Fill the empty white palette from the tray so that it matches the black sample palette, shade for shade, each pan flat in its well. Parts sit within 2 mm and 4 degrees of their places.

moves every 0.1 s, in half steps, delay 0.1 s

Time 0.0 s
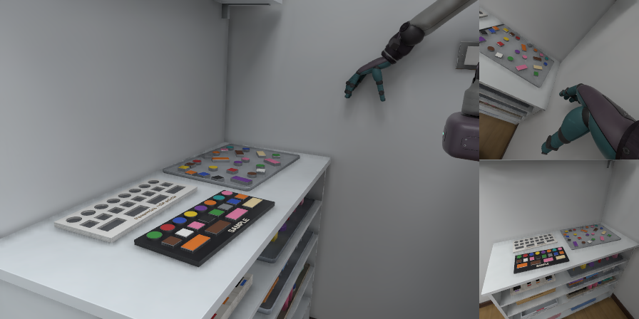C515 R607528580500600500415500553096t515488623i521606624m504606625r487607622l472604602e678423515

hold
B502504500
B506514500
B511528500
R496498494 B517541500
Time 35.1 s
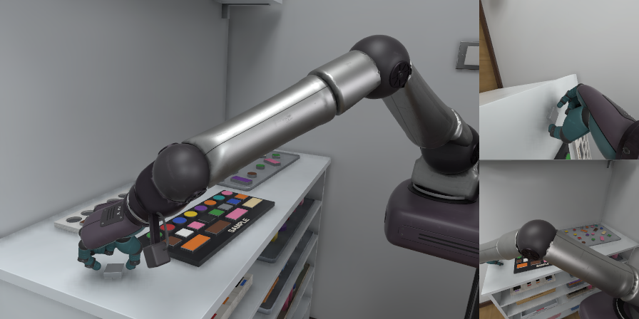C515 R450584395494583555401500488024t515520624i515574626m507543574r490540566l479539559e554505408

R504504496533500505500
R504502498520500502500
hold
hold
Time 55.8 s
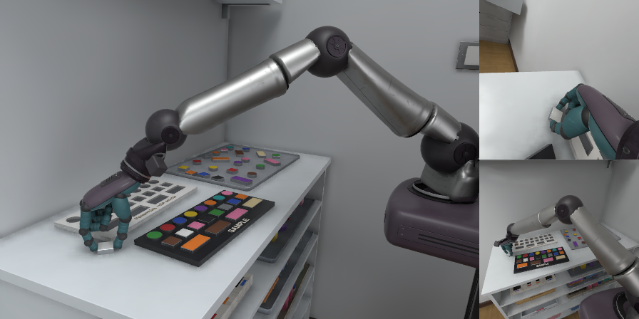C515 R441585414500600500404500471012t515528625i515567625m507543573r490540565l479539559e542495452

Rm500500497r500500497l501500497
Rt501512497i501489497m500500497r500500497
R502480502m500500497l501501498
R502448502m500500497r500500497l500500498
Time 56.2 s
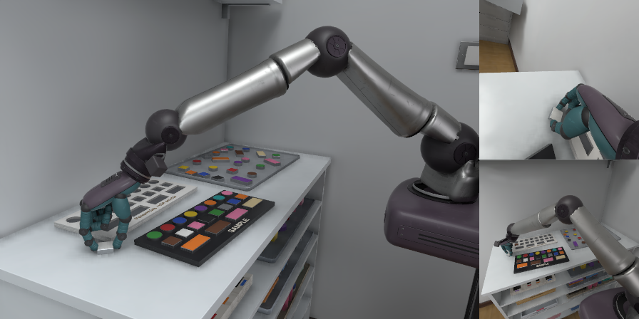C515 R441585414500600500404500471011t515528624i515567625m507543569r490540562l479540556e542495452

R499430508500506500500m500500497l500500498
R496438520500516500500m500500497r500501497l500500498
R489462539500528500500
R481480556500536500500m500500497r500501497l500501498
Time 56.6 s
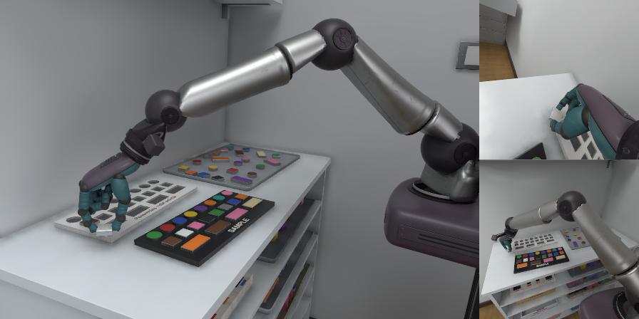C515 R440575417500600500402500478011t515529624i515567625m507544566r490541559l479540554e545491451

R476488570500542500500
R474490576500546500500
R474496576500546500500m500501499r500501499l500501499
R474500576502546502500
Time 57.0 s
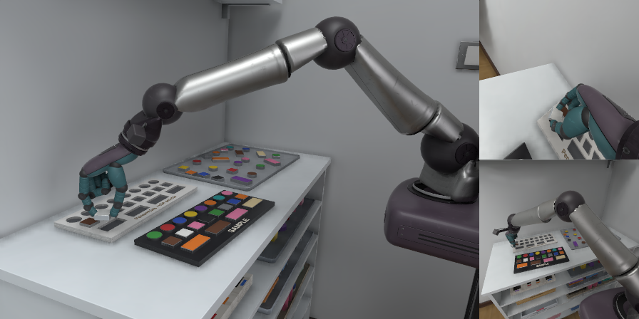C515 R436574429500600499400500504012t515529624i515567625m507544563r490541557l478541552e545492448

R476510574502546500500
R478518568502546502500r500501499
R480522554500542502500
R487522541500534502500
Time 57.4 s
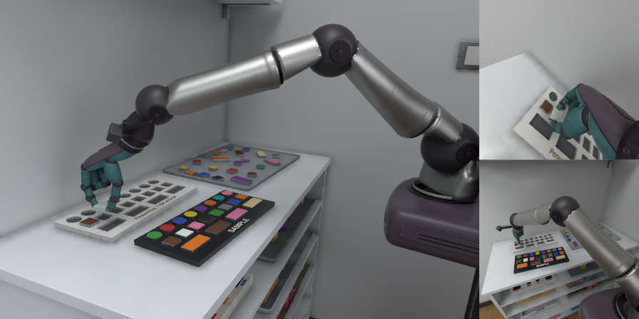C515 R431577440500600500405500530012t515529624i515567625m507544563r490542556l478542551e542496445

R492514525500522500500
R499508514502512500500
R500502506
hold
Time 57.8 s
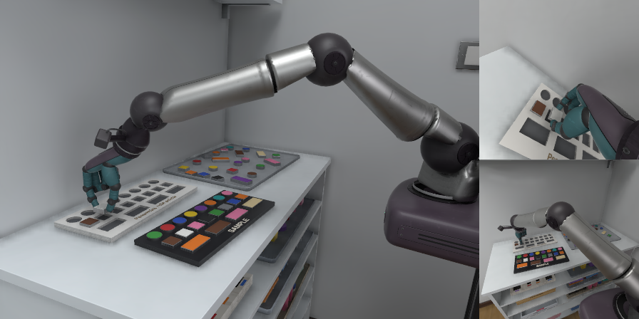C515 R430579444500600500408500539012t515529624i515567625m507544563r490543556l478542551e541499443

hold
hold
R504506500
R504512500
R504516500
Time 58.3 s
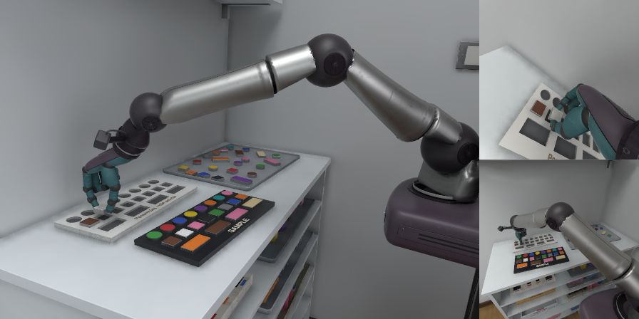C515 R430580444500600500408500539012t515529624i515567625m507544563r490543556l478542551e541500443

R502514502t500509498i501492498
Rt500503499i501497499
R504504502t500499500i500501500
Rt500497500i500503500
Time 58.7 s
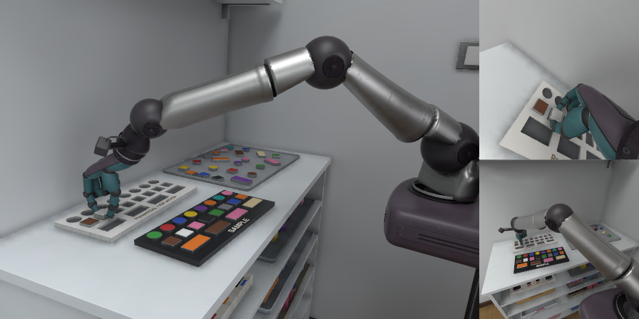C515 R430582444500600500408500539013t515528624i515568625m507544563r490543556l478542551e540501442

R504500500t500497500i500503500
hold
Rt500497500i500501500m500500501r500500501
Rm500499503r500499502l500500501
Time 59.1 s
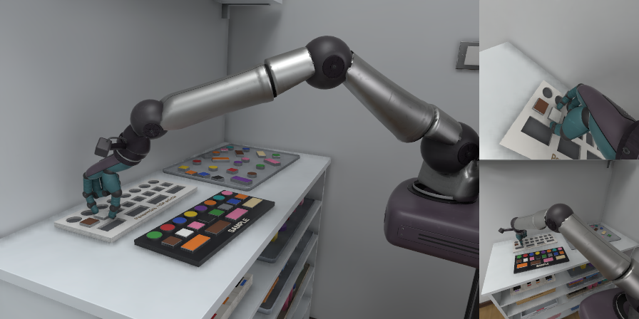C515 R430582444500600500408500539018t515524624i515570625m507545563r490543556l478542551e540501442

Ri500499500
Rl500500501
Rr500500501l500499501
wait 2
R502482502
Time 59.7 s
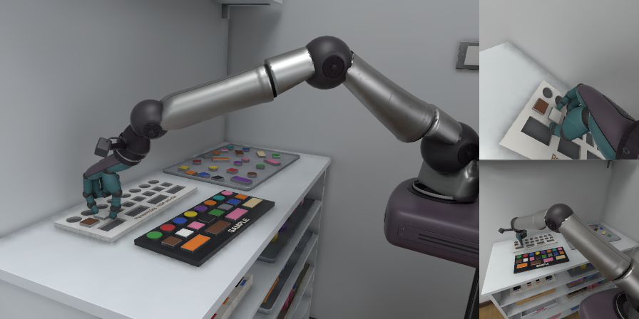C515 R430582444500600500408500539019t515523624i515570625m507543566r490542558l478541553e540501442

R504466506498502500500t500498500i500502500m500500502r500499502l501500501
R510456523498506500500i500503500m500500505r500499504
R520460549500512500500m499500506r500499504l500500502
R533470584500518500500m499500505r500500504l501498503
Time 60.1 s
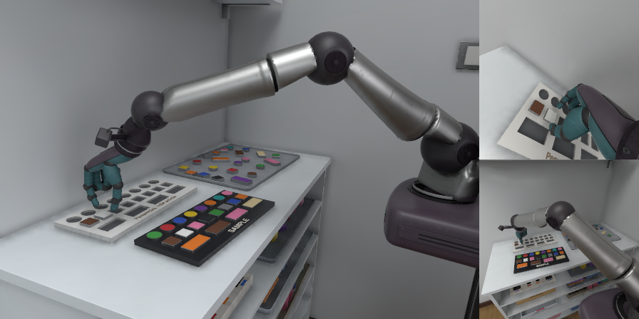C515 R431577447500600500409500542021t515521624i515572625m507543570r490541562l478541554e542497444

R541476609500522500500m500500503r500500504l501498503
R548484622500524500500m500500502r500500502l501499504
R549490628500524500500r500500502
R551494628500524500500
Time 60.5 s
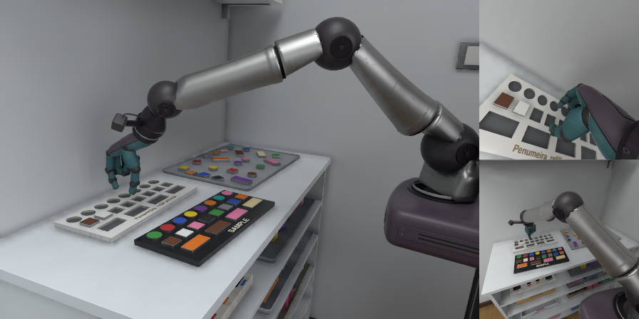C515 R438574466500600500416500554022t515521624i515573625m506543573r491540565l479539559e546490449

R551496628500524500500
R551496628500524500500
R551498628500524500500
R549498628500524500500
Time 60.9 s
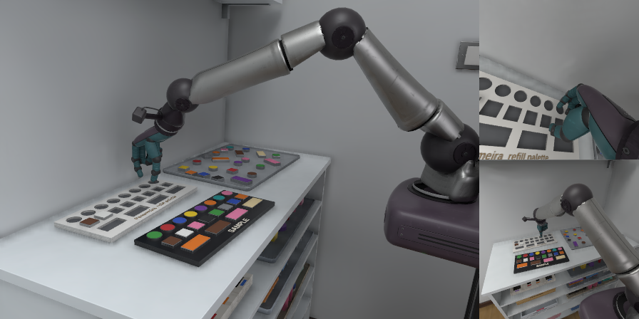C515 R446574487500600500424500565022t515521624i515573625m506543574r491540566l479539559e549486455

R551498628500524500500
R549498628500524500500
R551498630502526500500
R549498628502526500500
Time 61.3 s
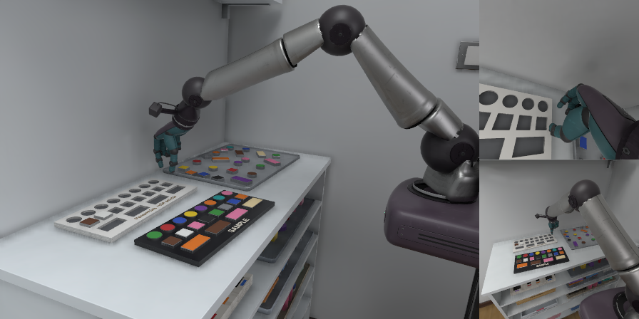C515 R454574509500600500434500575022t515521624i515573625m506543574r491540566l479539559e551484462

R551498628500524500500
R551498628500524500500e505506556
R551498628500524500500
R549498626500524500500
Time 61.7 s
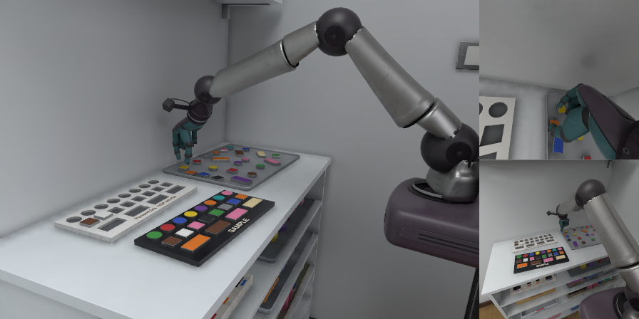C515 R463574531500600500446500584022t515521624i515573625m506543574r491540566l479539559e551485471

R549498628500524500500
R551498628500524500500
R551498628500526500500
R551498628502526500500
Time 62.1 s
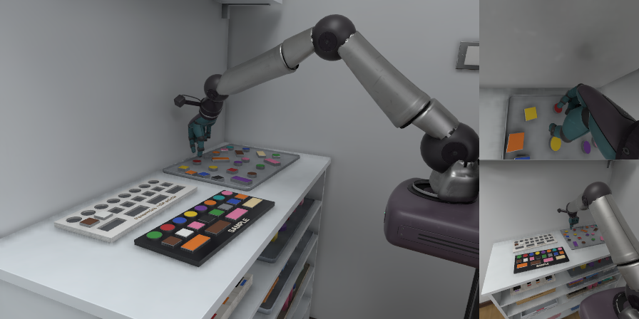C515 R471574552500600500458500591022t515521624i515573625m506543574r491540566l479539559e552488480

R551500628502524500500
R549498628500524500500
R551498628500524500500
R549502628500524502500
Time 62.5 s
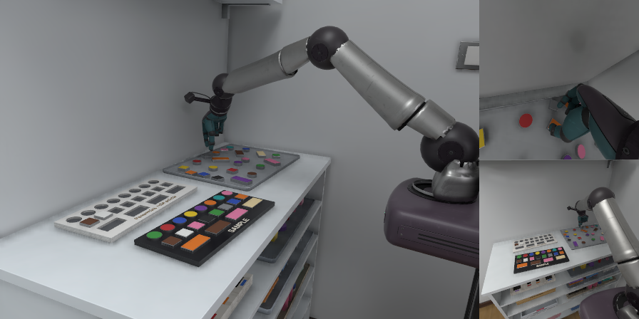C515 R479574574500600500472501596022t515521624i515573625m506543574r491540566l479539559e551495491

R549510626502524502500
R546518617502524500500
R543526603500524500500
R533528580500520500500
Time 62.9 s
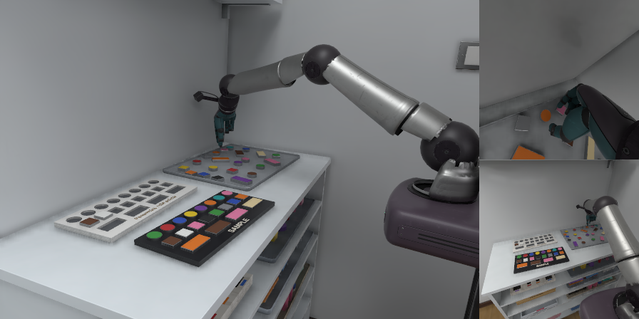C515 R486576595500600500485500599022t515521624i515573625m506543574r491540566l479539559e552506503

R525524556500516502500
R513514531
hold
hold
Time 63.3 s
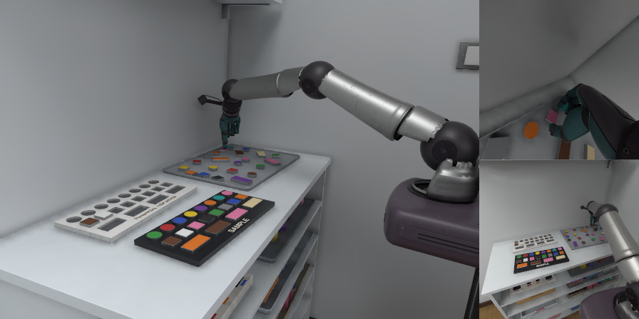C515 R489580602500600500492500600022t515521624i515573625m506543574r491540566l479539559e552513509

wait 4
R502498496
hold
hold
R502498500
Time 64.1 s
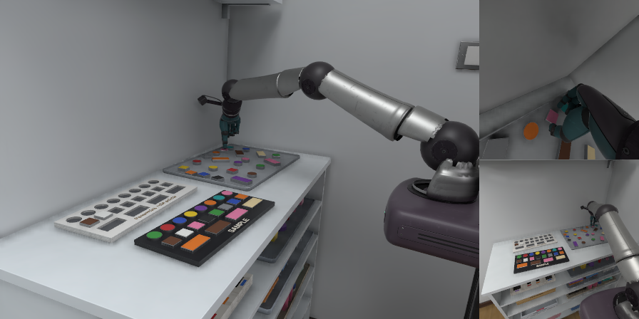C515 R489580602500600500492500600022t515521624i515573625m506543574r491540566l479539559e552513508

hold
hold
R502510498
R504520498500502500500
R504524498
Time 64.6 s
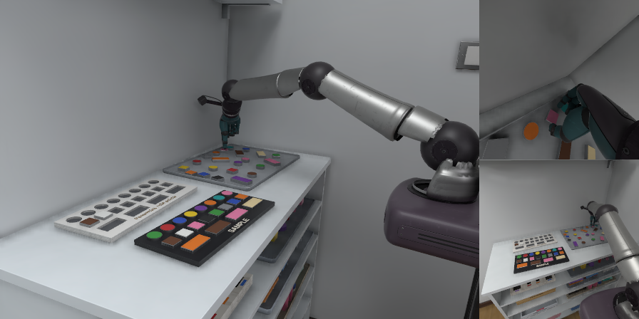C515 R489581602500600500493500600022t515521624i515573625m506543574r491540566l479539559e552513508

R502520500t500505500i500496500
R502512500
Rt500505500i500496500
R502502500t500504500i500496500
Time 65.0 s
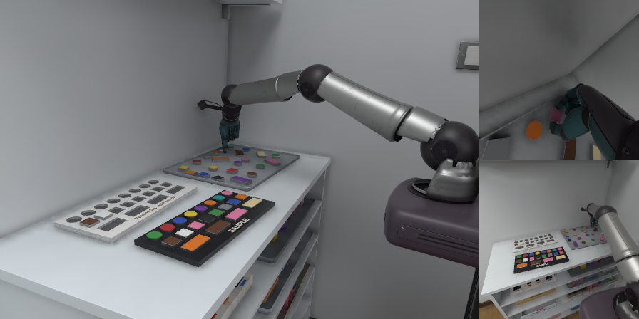C515 R489584602500600500493500600015t515526624i515570625m506543574r491540566l479539559e551515508

Rt500504500i500496500
Rt500504500i500496500
Rt500502499i500498499
Rt501506498i501494498m500500499r500500498l500500499
Rt501511497i501490497m500500497r500500497l500500497
Rl501500497
Ri501490498m500500497r499500497
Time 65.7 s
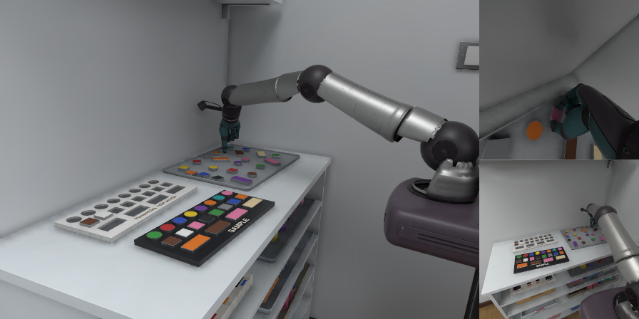C515 R489585602500600500493500600011t515529624i515567625m506543571r491540563l479539557e551515509

R502488498m500500497r499500497l501501498
R502470498m500500497l500500498
R497456486500496500500m500500497r500500497l500500498
R489452465500490500500m500500497l500500498
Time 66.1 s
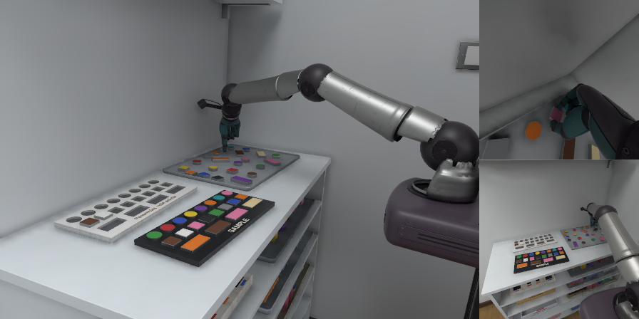C515 R489581602500600500493500600011t515529624i515567625m506543568r490540560l479539554e552513508

R478458432500484500500
R466466402500478500500m500500497r500501497l500501498
R458476379500476500500
R455484371500474500500
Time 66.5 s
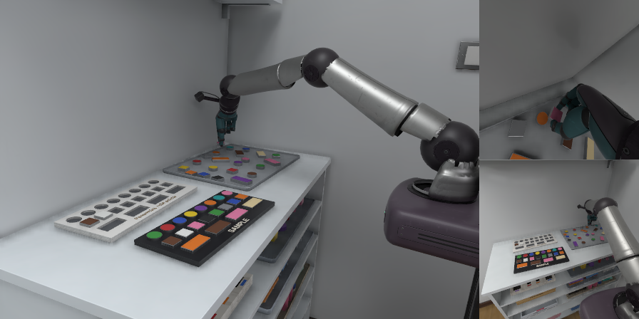C515 R484575588500600500482500598011t515529624i515567625m506543564r490541557l478540552e551501499

R455490369500474500500m500501499r500501499l500501499
R455494369500474498500
R455498369500474498500
R455500369498474500500m500501499r500502499l500501500
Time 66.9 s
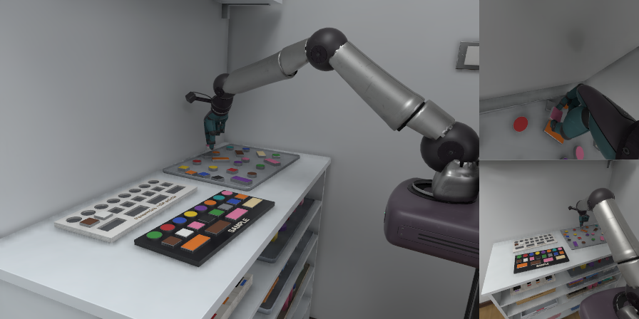C515 R476574566500600500467500594012t515529624i515567625m506544563r490542556l478541551e551492486

R455498371498474500500
R455498371498474500500
R455498371500474500500
R455498371500474500500
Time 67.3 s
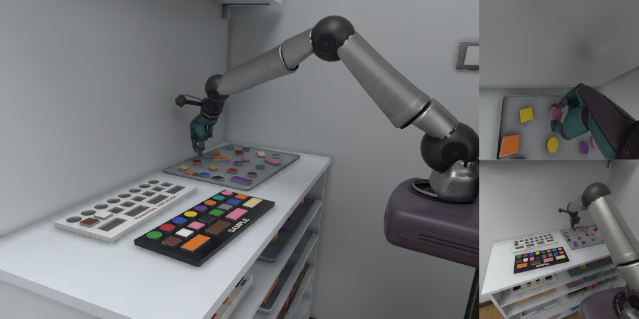C515 R468574544500600500453500588012t515529624i515567625m506545562r490543556l478542551e551487475

R455498371500474500500e502484454
R455498371500474500500
R455500371498474500500
R455498371498472500500
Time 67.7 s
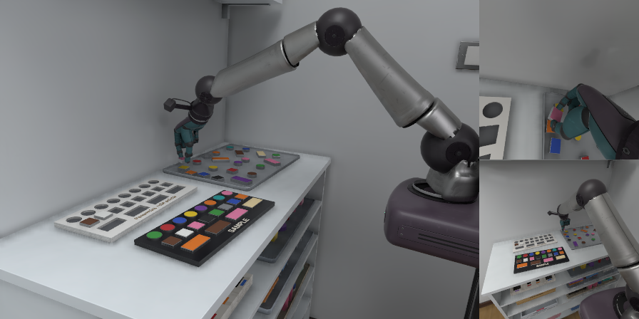C515 R459574522500600500440500580012t515529624i515567625m506545562r490543556l478542551e551484467

R455498371498472500500
R455498371500474500500
R455498371500474502500
R455498369500474502500
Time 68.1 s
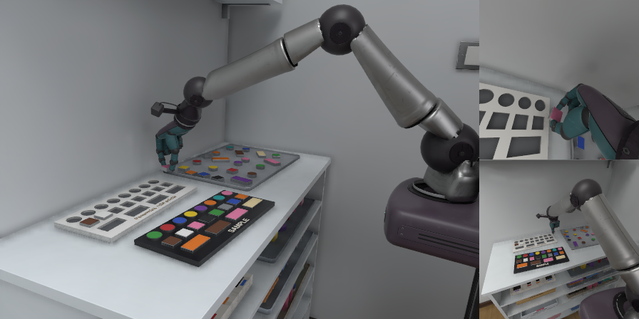C515 R451574500500600500428500570012t515529624i515567625m506545562r490543556l478542551e550484460

R455498369500474502500
R455498371500474500500
R455500371500474500500
R453504371498474500500
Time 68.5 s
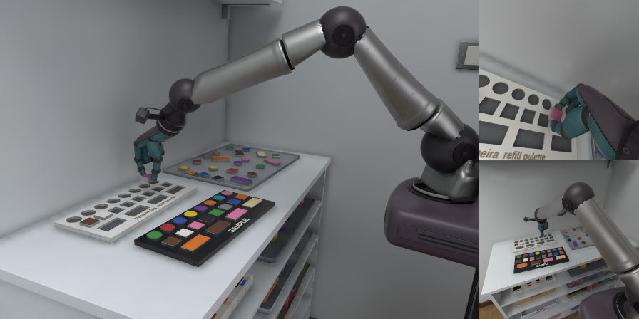C515 R443574478500600500418500558012t515529624i515567625m506545562r490543556l478542551e548487453

R458510377498474500500
R461520389500474500500
R468522408500476502500
R476522430500480502500
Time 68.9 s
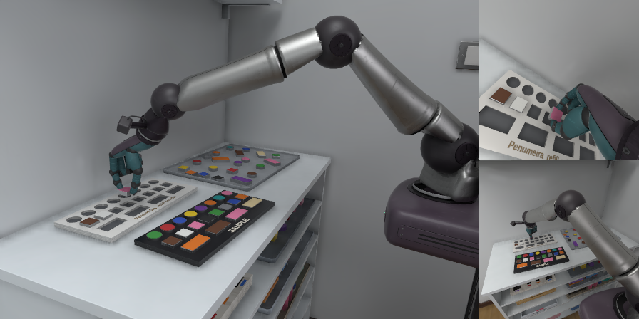C515 R436577458500600500411500545012t515529624i515567625m506545562r490543556l478542551e545492448

R486514457498486502500
R494506478
hold
R502498498500500500500
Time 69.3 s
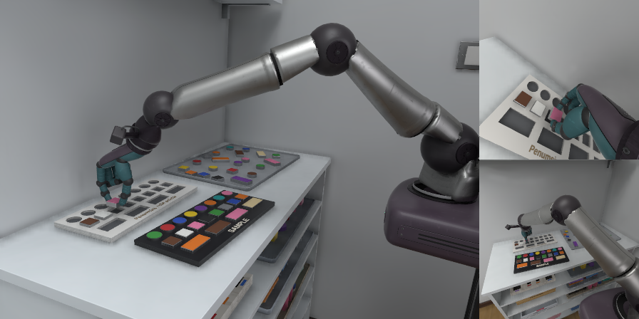C515 R434579453500600500408500539012t515529624i515567625m506545562r490543556l478542551e543494447

R504498500
hold
hold
R504504502
R504512502
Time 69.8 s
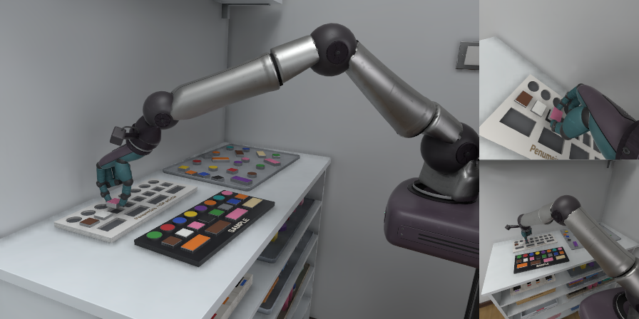C515 R434579453500600500408500539012t515529624i515567625m506545562r490543556l478542551e543494447

R504516502
R504514502t500507498i501492498
R502508502t500502500i500497500
R502504502t500499500i500501500
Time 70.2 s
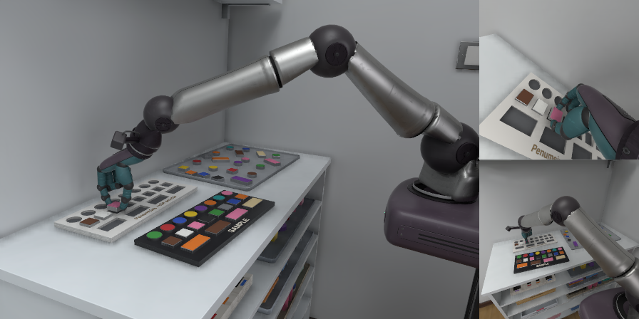C515 R434582453500600500408500539013t515528624i515567625m506545562r490543556l478542551e543495447

Rt500497500i500503500
hold
Ri500502500
hold
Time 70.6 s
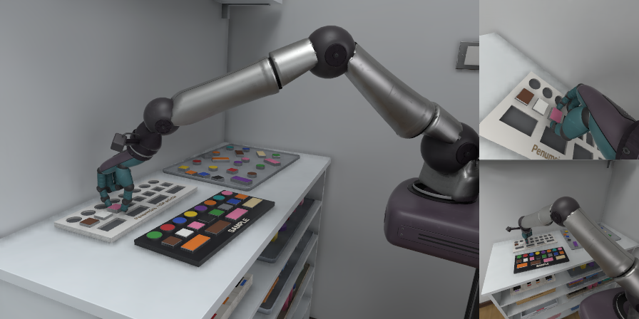C515 R434582453500600500408500539017t514526624i515569625m506545562r490543556l478542551e543496447

hold
Ri500501500
hold
Ri500502500
R504498502
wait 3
R502482502
R506468503500502500500t500499500
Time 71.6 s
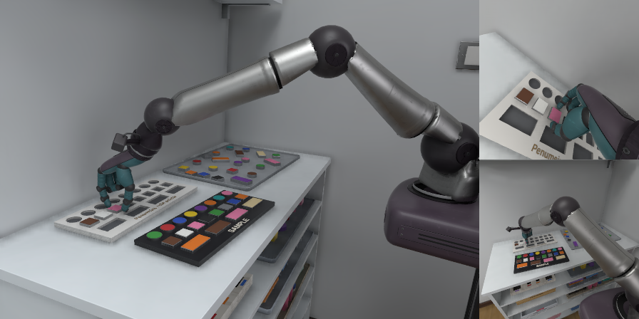C515 R434582453500600500408500539018t514525624i515571625m506545562r490543556l478542551e543495447

R518458519500506500500t500498500i500499500m500499503r500499502l500499501
R535462539500510500500m500499506r500496504l501498505
R556470566500514500500t500498500r500499505l500499503
R571476586500516500500m500500506r500499503l501499505
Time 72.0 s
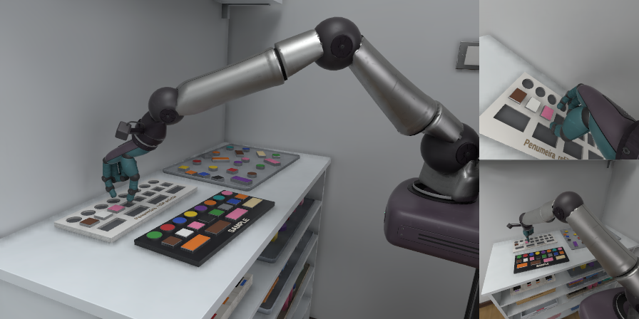C515 R439576458500600500410500544019t514523624i515571625m506544567r490541559l478540554e547489448

R580484596500518500500t501499500i500501500m500500506r500501504l501499504
R585490601500520500500
R585494601500520500500r499500503l500499502
R585496601500520500500m500500502
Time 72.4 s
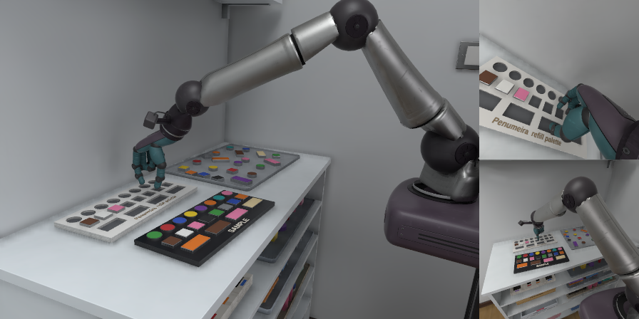C515 R452574475499600500415500553020t515523624i515572625m506544573r490541564l479539559e555480451

R585498601500520498500r500500502l500500501
R585498603500520498500r500500502
R585498601500520500500
R585498603500520500500r500499501
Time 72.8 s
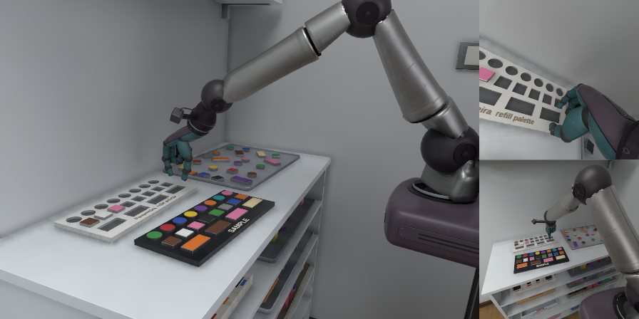C515 R466574492500600500422500563020t515523624i515572625m507544574r490541566l478539559e561474455

R585502601500520500500
R583508602500520500500e525484534
R578518592500520500500
R569526583500518500500
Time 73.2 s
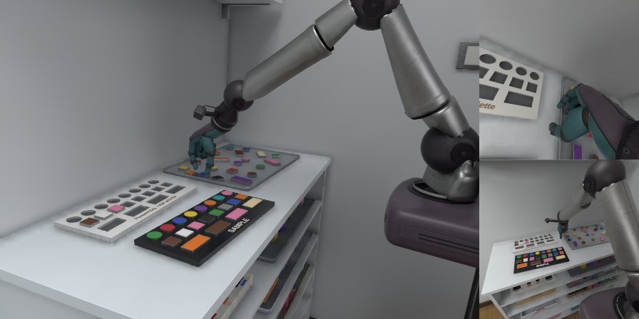C515 R480575509499600500430500572020t515523624i515572625m507544574r490540566l478539559e566471460

R553526564500516500500
R540524547502512498500
R524514524
R513506511
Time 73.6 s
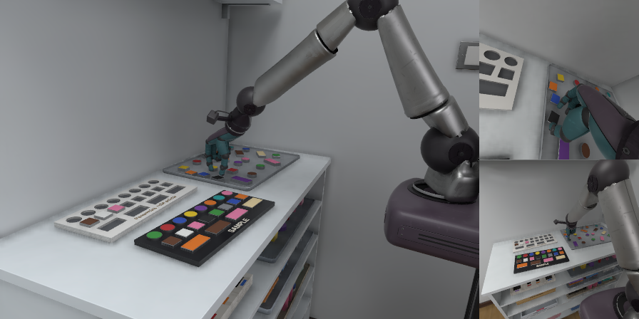C515 R487580518500600500436500577020t515523624i515572625m507544574r490540566l478539559e565472462

hold
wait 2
R500510500
R500518500
R500524500
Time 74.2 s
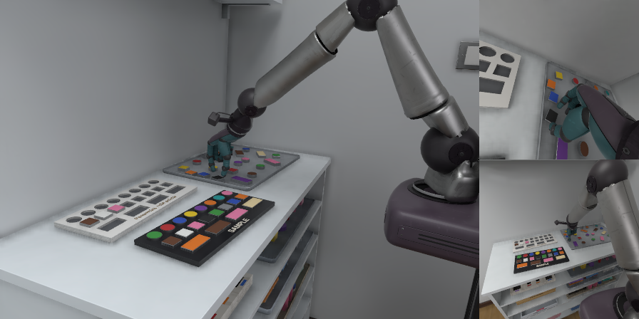C515 R488581518500600500436500577020t515523624i515572625m507544574r490540566l478539559e564472462

R500520500t500504500i500496500
R502514500
Ri500496500
Rt500503500i500496500
